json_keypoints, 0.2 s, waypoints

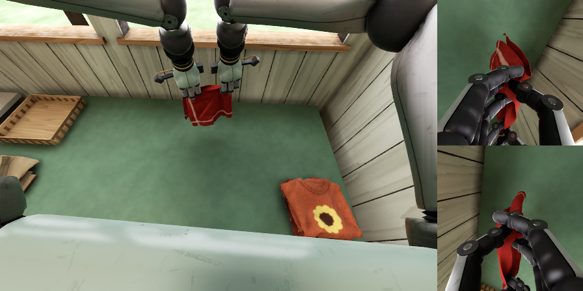R 655 16 282, 29 2 -96, -90 -33 -28, 0, tips 0 -7 142, 23 -13 140, 0 10 149, -23 -1 145. L 613 144 284, 30 2 -96, 90 32 29, 0, tips 0 6 142, 23 9 140, 0 -10 149, -23 5 144. Base. Head 5 57. Camera 126 7 703, 53 4 -84, 8 -100 0
{"right": {"points": [620.1, 13.3, 397.1, 664.2, 19.3, 285.2, 646.1, 12.8, 279.5], "thumb": [0.0, -6.9, 142.5], "index": [23.0, -13.4, 139.6], "middle": [0.0, 10.1, 148.6], "ring": [-23.0, -0.5, 144.6]}, "left": {"points": [577.4, 141.6, 398.6, 621.9, 147.2, 286.9, 603.8, 140.7, 281.1], "thumb": [0.0, 5.9, 141.7], "index": [23.0, 9.1, 140.2], "middle": [0.0, -9.6, 149.4], "ring": [-23.0, 4.5, 143.9]}, "base": [0.0, 0.0, 0.000], "head": [0.079, 1.000]}

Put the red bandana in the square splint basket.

{"right": {"points": [617.7, 20.4, 397.7, 667.0, 23.2, 287.8, 648.4, 18.5, 281.3], "thumb": [0.0, 13.5, 130.0], "index": [23.0, -13.6, 139.2], "middle": [0.0, -10.8, 139.2], "ring": [-23.0, -9.2, 139.7]}, "left": {"points": [588.6, 152.7, 399.1, 638.2, 156.1, 289.5, 619.6, 151.4, 282.8], "thumb": [0.0, -12.9, 130.7], "index": [23.0, 9.4, 139.6], "middle": [0.0, 13.4, 138.8], "ring": [-23.0, 13.6, 138.6]}, "base": [-0.1, 0.0, 0.000], "head": [0.078, 0.998]}
